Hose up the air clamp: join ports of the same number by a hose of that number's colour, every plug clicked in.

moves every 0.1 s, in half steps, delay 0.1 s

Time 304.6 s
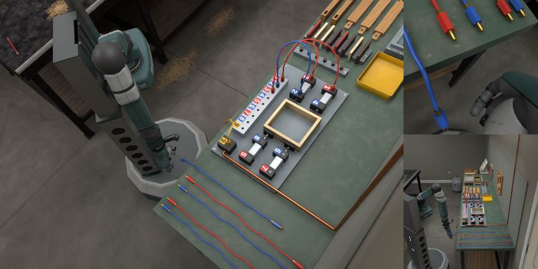C560 R415826403525587543477548416014t517526607i517567607m506543574e400680419

R526536505489494496500
R530534505492492497500
R530526505496492497500
R524518504498494500500
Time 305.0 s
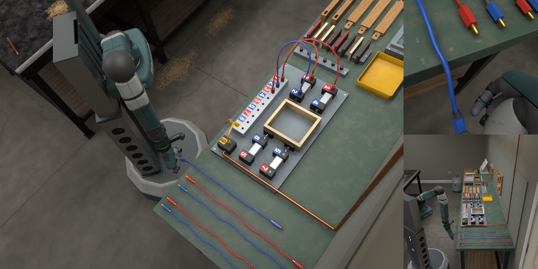C560 R421833404525589539483544412014t517526607i517567607m506543574e406686417

R514508502500496500500
hold
R502500500
hold
hold
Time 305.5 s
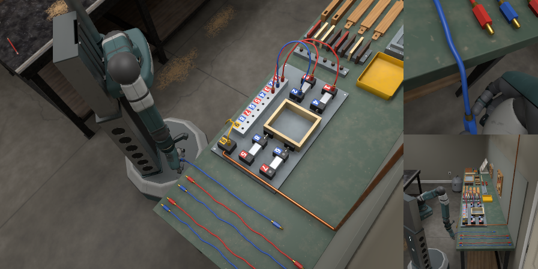C560 R423834404524589540485544412014t517526607i517567607m506543574e408688417

hold
Rt500505500i500495500
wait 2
Ri501495500
Rt501502500i501495500
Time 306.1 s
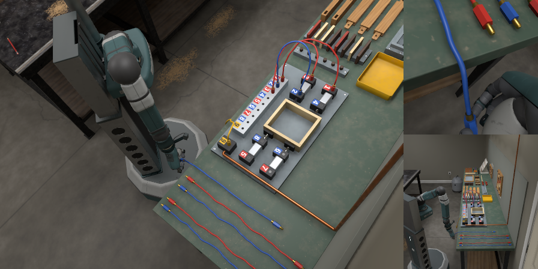C560 R423834404524589540485544412008t517530607i518563608m506543574e408688417

Rt500498500
Rt500496500i500495500
Rt500500499i500499499
Rt500505498i500497498m500500498
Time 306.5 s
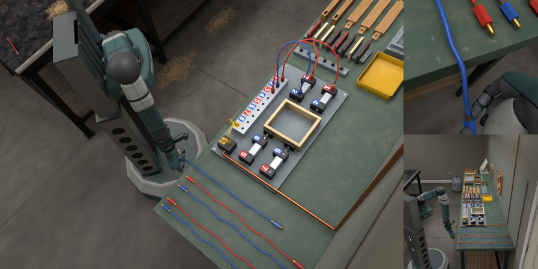C560 R423834404524589540485544411007t517529607i518558608m506543574e408688417

Rt501508497i501496497m500500497
Rt501506498m500500497
Ri501494498m500500497
Rm500500497
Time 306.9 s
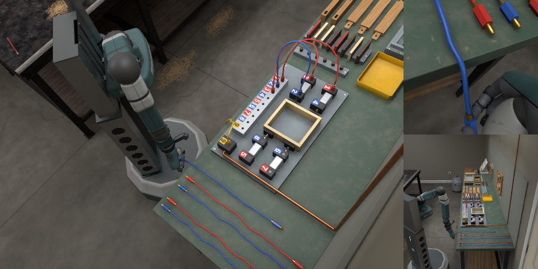C560 R423834404524589540485544412003t518533606i519558607m506543572e408688417

Ri501494497m500500497
Rt500504498m500500497
Rt500509495i502489493m500500497
Rt502517491i504483489m500500497
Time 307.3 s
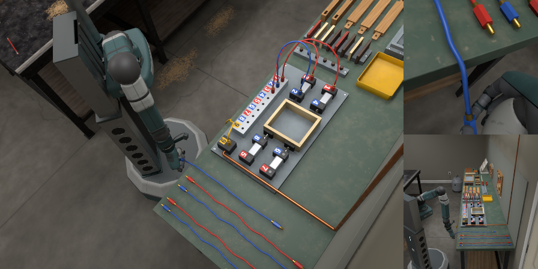C560 R423834404524589540485544411003t518533606i518558608m506543568e408688417

R503488496t503520488i505480485m500500497
R507464493498498500500t502521487i505478484m500501498
R514438490496494499500t502522487m500501498
R519416487496492499500
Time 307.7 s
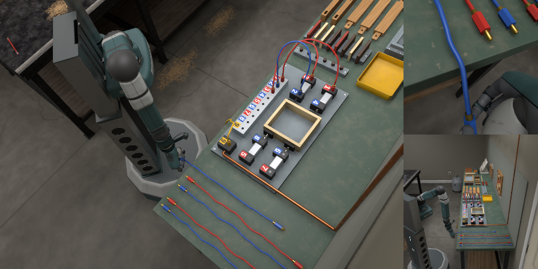C560 R424829403524589539486543411003t518533606i518558608m506544565e407681421

R524402482496492499500m500501498
R524398482496492499500
R524396482496490499500
R524396480496488501500
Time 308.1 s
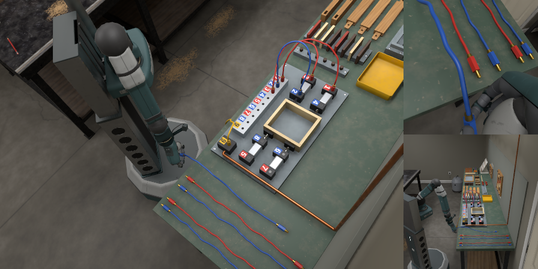C560 R428807399522590537492540409003t517533607i519558609m506545563e401664435

R524396478496486501500
R524398478494484501500
R522398478494484501500
R522396478494484501500
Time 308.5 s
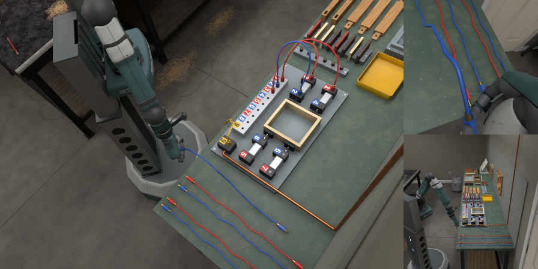C560 R433785394517592535502536407003t517533607i519558609m506545562e395654450

R522396478493482503500
R520396477493482503500
R520398477493484503500
R522396478493484503500
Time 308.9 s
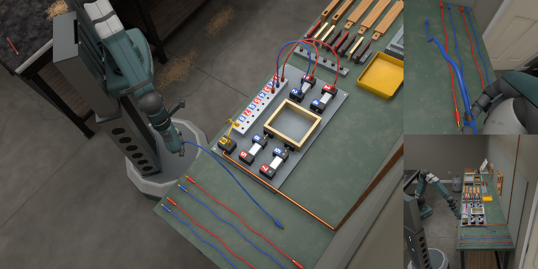C560 R437762389511594532513531406003t517533607i519558609m506545562e390649461

R522396478491482503500
R522398478491482503500
R520400481493484503500
R517402487495486503500
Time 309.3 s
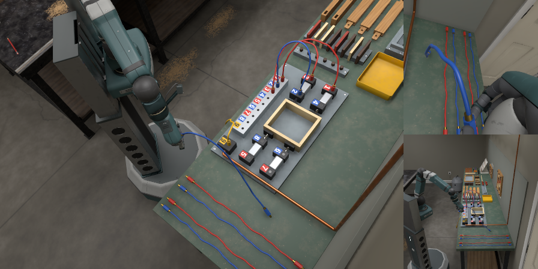C560 R440742384506596528524526406003t517533607i519558609m506545562e387648466

R514408492495488503500
R508416501496490501500
R505420507498492502500
R502422511500492502500
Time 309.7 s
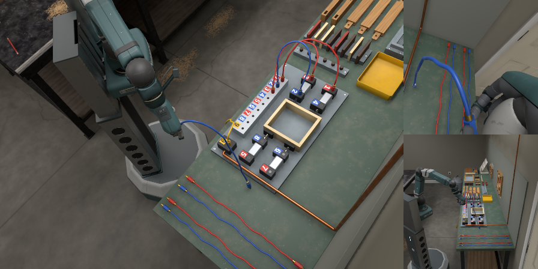C560 R443721382501597525532523408003t517533607i519558609m506545562e385647470

R502424514500492502500
R503426519500492502500
R504426525500490502500
R504426533500488502500
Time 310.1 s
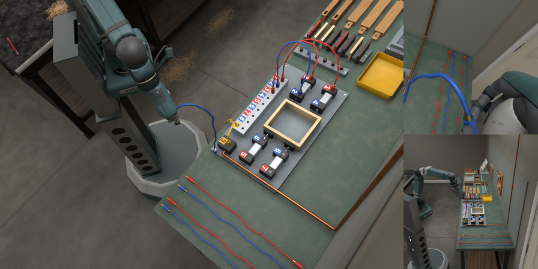C560 R443704385498597524537523410003t517533607i519558609m506545562e383646473

R505432550501484504500
R511442567503480507500
R514456584503476507500
R517474597503472507500
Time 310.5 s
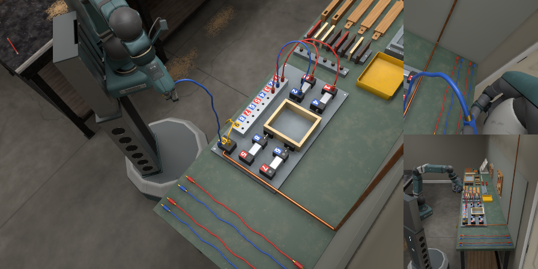C560 R444688398491597524549525416003t517533607i519558609m506545562e380645480

R520486603503468509500
R522494607505464509500
R522500607505464509500
R522504605505464507500
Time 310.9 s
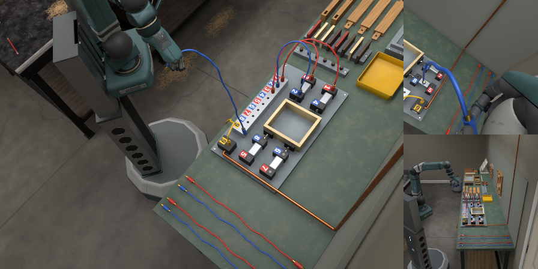C560 R446685417481596522564529429003t517534607i519558609m506545562e375645486

R522512603505464507500
R525526602505464509500
R526548594505470509500
R526570582505476507500
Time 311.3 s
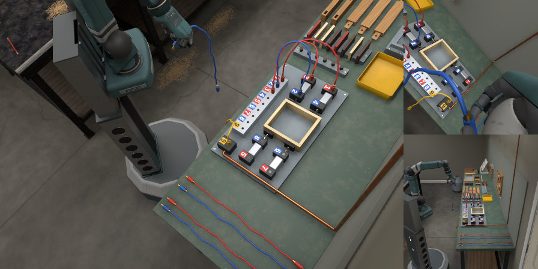C560 R450689440468593517580536453003t517534607i519558609m506545562e367646490

R523588565505486505500
R521600544504496501500
R517606529503502496500
R513606521499504492500
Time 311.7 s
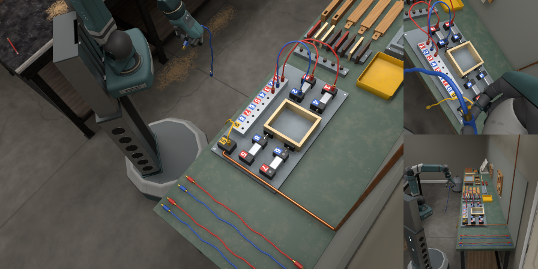C560 R454709451464592517583539461003t517534607i519558609m506545562e367646489

R514606513497508485500
R519604509496510479500
R528596501495512473500
R538582491493516468500
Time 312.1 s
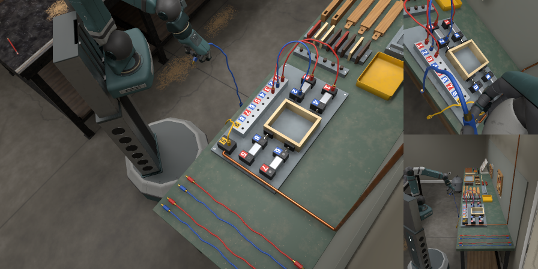C560 R458732453476596516585529455003t517534607i519558609m506545562e367646488

R552568479495518469500
R569552464497522469500
R581540453501524470500
R586532448501524472500
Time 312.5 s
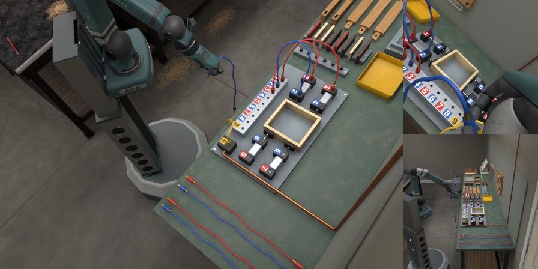C560 R471746448500599516581509442003t517534607i519558609m506545562e379645483

R589526447501522472500
R589526447503522470500t504521488i505478482
R589526447503522470500
R587526446503520470500
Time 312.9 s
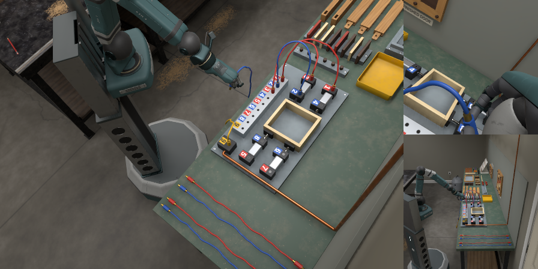C560 R491752437523596516571495430003t517534607i519558609m506545562e398648474

R588528453505518470500
R590530461505514472500
R592534472505510474500
R595536482506508479500
